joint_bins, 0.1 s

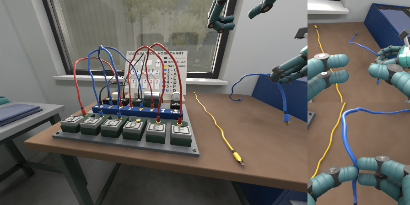R joints 38 76 -15 98 -103 70 -81, 551 -410 183, 55 17 -82, 25 -97 -3, 0, tips 0 -10 129, 12 6 131, -12 5 131. L joints 111 27 -76 92 -126 48 -10, 520 -222 339, 59 -64 -50, -59 -76 28, 24, tips 0 21 130, 12 -21 131, -12 -20 130. Torso joints 481. Base. Head 0 23. Camera 201 0 252, 92 0 -39, 0 -100 0

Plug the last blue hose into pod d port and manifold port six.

132 124 130 132 124 125 131 1 128 128 128 128 128 128 128 128 128 120 125 127 126 114 120 130 49 128 128 128 128 128 128 128 128 128 128 128 128 128 128 128
